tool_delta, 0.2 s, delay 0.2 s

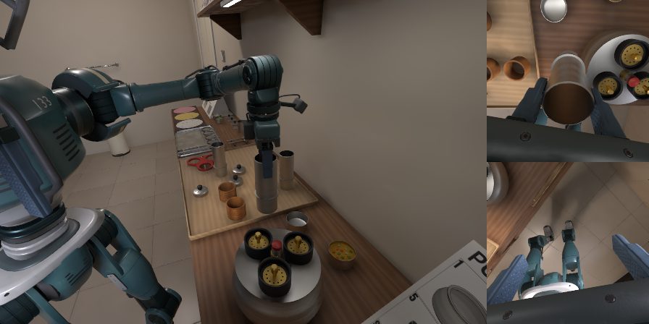R -221 120 109, 0 100 0, -31 0 -95, 110. L 31 272 469, 0 100 1, 7 1 -100, 53. Base. Camera 1364, -4 48 88, 100 8 0

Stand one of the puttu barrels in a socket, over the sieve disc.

R500500500 L492588458500500500490 B500500500
